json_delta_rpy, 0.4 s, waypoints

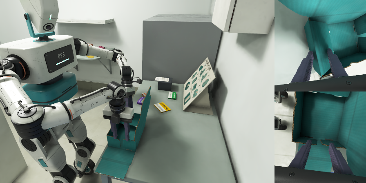R 496 -129 83, 2 6 -100, 100 -1 2, 50. L 473 73 64, 19 -39 -90, -8 -92 38, 40. Base. Camera 727 -694 650, -23 85 -47, 97 26 0

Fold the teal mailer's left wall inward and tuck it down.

{"right": {"position": {"x": -1.6, "y": -2.5, "z": -18.7}, "rotation": {"roll": -0.4, "pitch": 1.3, "yaw": 0.0}, "grip": 0.41}, "left": {"position": {"x": -3.3, "y": 1.8, "z": -23.0}, "rotation": {"roll": 15.4, "pitch": -7.6, "yaw": 2.9}, "grip": 0.18}, "base": {"forward": -0.1, "left": -0.1, "turn_left": 0.0}}
